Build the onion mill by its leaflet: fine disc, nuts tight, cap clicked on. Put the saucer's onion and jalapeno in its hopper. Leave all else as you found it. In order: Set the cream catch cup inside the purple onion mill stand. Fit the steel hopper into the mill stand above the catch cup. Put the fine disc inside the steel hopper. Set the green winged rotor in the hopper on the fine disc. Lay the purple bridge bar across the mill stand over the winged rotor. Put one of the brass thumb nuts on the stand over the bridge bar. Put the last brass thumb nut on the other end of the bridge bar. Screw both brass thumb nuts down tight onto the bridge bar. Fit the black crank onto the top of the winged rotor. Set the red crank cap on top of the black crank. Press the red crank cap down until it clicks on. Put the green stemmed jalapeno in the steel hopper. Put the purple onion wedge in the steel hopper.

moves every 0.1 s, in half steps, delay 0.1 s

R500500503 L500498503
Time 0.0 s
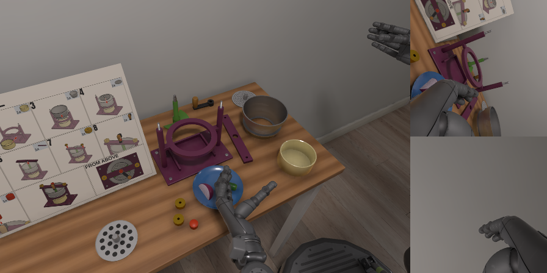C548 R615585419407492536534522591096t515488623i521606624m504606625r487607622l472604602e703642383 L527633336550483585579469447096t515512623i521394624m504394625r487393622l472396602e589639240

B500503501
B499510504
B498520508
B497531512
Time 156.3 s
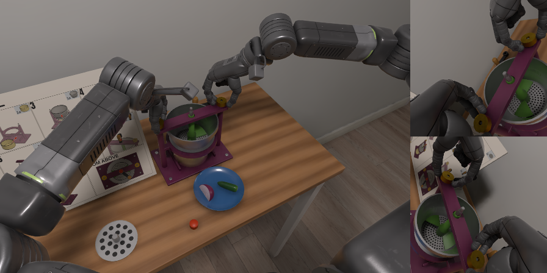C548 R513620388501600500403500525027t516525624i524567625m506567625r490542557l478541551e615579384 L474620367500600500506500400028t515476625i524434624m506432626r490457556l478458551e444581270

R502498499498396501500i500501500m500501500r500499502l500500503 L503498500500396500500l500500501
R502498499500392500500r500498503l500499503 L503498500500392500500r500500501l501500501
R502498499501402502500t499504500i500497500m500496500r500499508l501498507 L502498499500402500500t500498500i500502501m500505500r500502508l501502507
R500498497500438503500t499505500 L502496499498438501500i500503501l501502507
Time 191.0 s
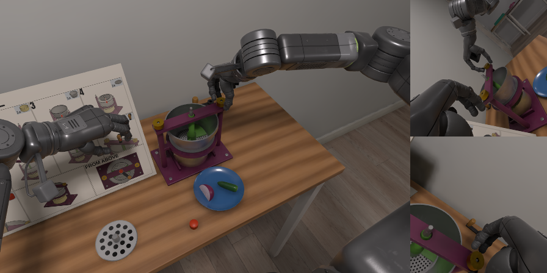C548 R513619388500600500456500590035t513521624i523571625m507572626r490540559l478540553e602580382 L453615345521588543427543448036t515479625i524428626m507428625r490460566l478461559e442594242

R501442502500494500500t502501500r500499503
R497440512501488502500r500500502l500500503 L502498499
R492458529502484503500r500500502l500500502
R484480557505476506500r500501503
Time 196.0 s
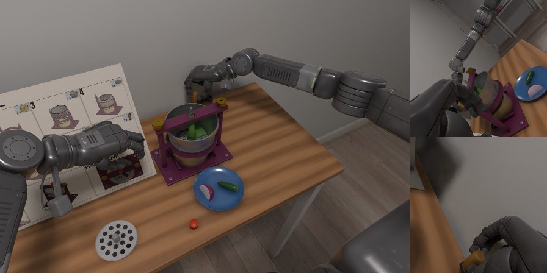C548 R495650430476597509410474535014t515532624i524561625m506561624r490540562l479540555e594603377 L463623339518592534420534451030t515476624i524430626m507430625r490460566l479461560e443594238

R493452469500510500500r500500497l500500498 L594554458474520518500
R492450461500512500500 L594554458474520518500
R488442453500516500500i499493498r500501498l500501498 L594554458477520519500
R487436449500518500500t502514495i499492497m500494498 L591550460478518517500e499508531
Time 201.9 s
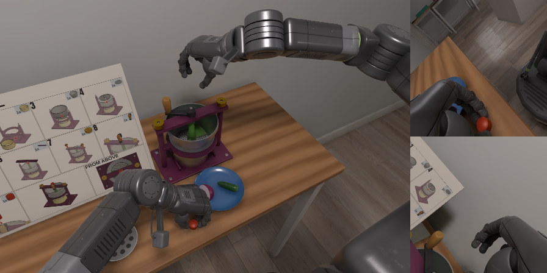C548 R496601387480596520424472559034t515522625i524571626m506571625r490540564l478539559e600578382 L497663322500600500405500468016t515472624i524440626m507442626r490460566l479461560e445605247

R602498544516464508500e643514509 Lt501489497i499506498m500504498r500500497
R603500543516464508500 Lt501489497i498508498r500500497l501499497
R605500545516464508500 Lr500500497
R602500544516464508500 Lt501488497r500500497l500500498
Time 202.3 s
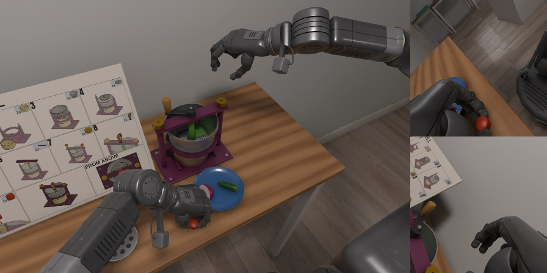C548 R517601397469592525413462533034t515522625i524571626m506571625r490540566l478539559e627582384 L497663322500600500405500468013t515469624i524441626m507441625r490460562l479461556e445605247

R595500542513466507500 Lr500499497l500500498
R585498539513470507500 Lm499505498l500500498
R565498530511478504500 Lt502487496i499508497r500499498l500499498
R541498519508484504500 Lr500499498
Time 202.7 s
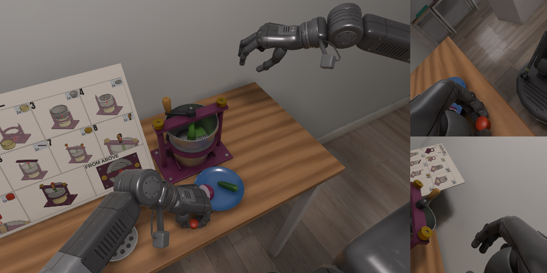C548 R535601405459588526411455510034t515522625i524571626m506571625r490540566l478539559e650583379 L497663322500600500405500468013t514470624i524441626m506441625r490459558l479460553e445605247

R519498508 Lt502486496i498508497l500499499
Lr500499499l500499499
Li498509497r500499499
Ll500499499
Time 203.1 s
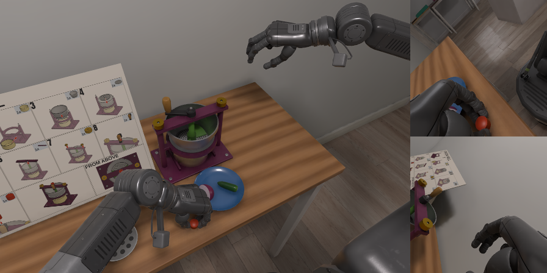C548 R538601407457586526411454504034t515522625i524571626m506571625r490540566l478539559e655584377 L497663322500600500405500468013t515469624i524441626m506441625r490458557l478459551e445605247

hold
Lt502485496m500505498r499499499
hold
R500500497 Li498510497
Li498510496
hold
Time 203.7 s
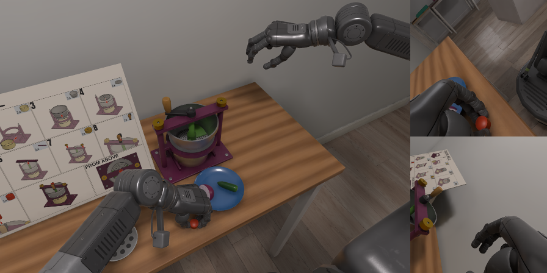C548 R538601407457586526411454505034t515522625i524571626m506571625r490540566l478539559e655584377 L497663322500600500405500468013t515469624i524441626m506441625r490457556l478458551e445605247

R500498497
hold
hold
L500492500
L500484500
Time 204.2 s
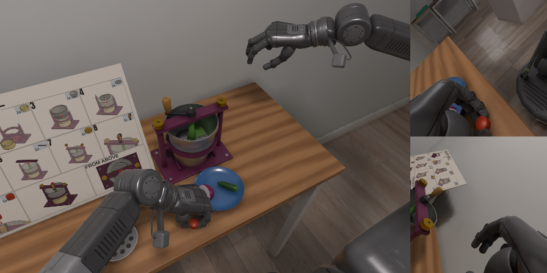C548 R538601406457586526411454505034t515522625i524571626m506571625r490540566l478539559e655584377 L497663322500600500405500468012t514469624i525441625m506441625r490457556l478458551e445605247

L500470500t503484495
L503460500500498500500
L505454506500496500500
L506452513500492500500e495480509
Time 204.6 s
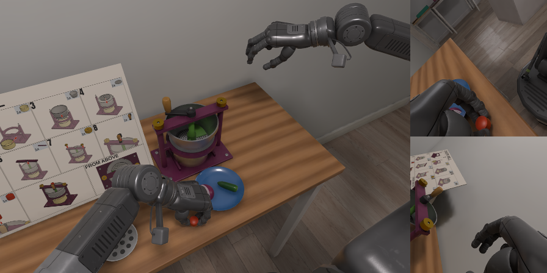C548 R538601406457586526411454505034t515522625i524571626m506571625r490540566l478539559e655584377 L497658322500600500405500468012t515469624i525441625m506441625r490457556l478458551e444603247

L510448523500488500500
L512442534500484500500
L514430550500478500500
L510420564500472500500
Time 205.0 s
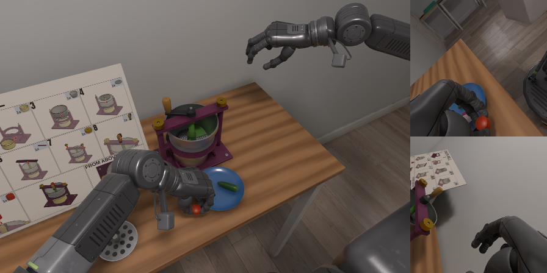C548 R538601406457586526411454505034t515522625i524571626m506571625r490540566l478539559e655584377 L499648327500600500408500461012t515469624i525441625m506441625r490457556l478458551e444600250

L508410578500466500500
L505410586500464500500
L501414591500466500500
L495422591502468499500
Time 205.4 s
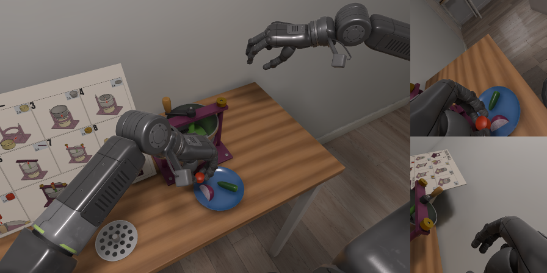C548 R538601406457587526411454505034t515522625i524571626m506571625r490540566l478539559e655584377 L500633341500600499418500443012t515469624i525441625m506441625r490457556l478458551e444596262

L491434584503470500500e512466567
L487446577501474502500
R500496497 L486454570501476502500
L486456570500478500500
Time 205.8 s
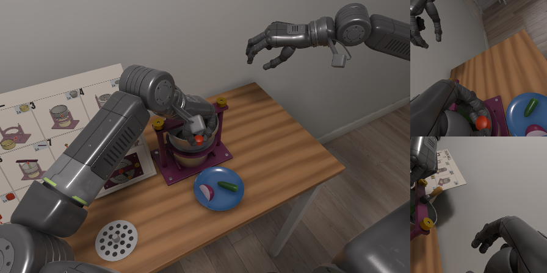C548 R538601406457587526411454505034t515522625i524571626m506571625r490540566l478539559e655584377 L499620357500600500431500428012t515469624i525441625m506441625r490457556l478458551e446591275

L487458567502478499500
L486460565501480502500t503485495i497511496
L487466554501482502500
L491474543501486502500
